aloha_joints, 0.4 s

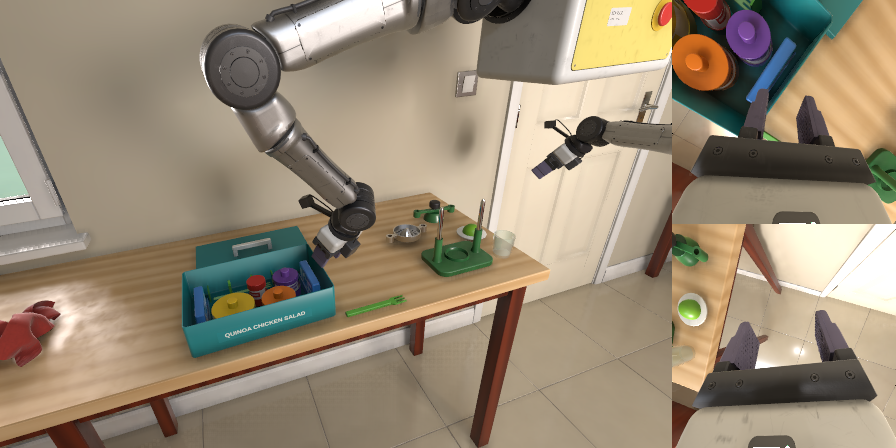R joints -43 14 17 124 43 -49 147, 237 -342 161, 61 21 -77, 32 -95 0, 70. L joints 28 77 -112 119 -27 -59 -45, 180 442 123, 50 20 -84, 39 -92 1, 38. Torso joints 581. Base. Camera -473 706 568, 81 -36 -46, -43 -90 -5
[0.488, 1.353, -1.961, 2.076, -0.474, -1.022, -0.785, 0.40, -0.755, 0.245, 0.299, 2.169, 0.745, -0.856, 2.562, 0.75, 0.581, 0.000, 0.000, 0.000]

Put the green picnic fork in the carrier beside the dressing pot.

[0.394, 1.157, -1.902, 2.101, -0.086, -1.321, -0.359, 0.40, -0.755, 0.244, 0.299, 2.171, 0.745, -0.857, 2.562, 0.75, 0.580, 0.000, 0.000, 0.000]
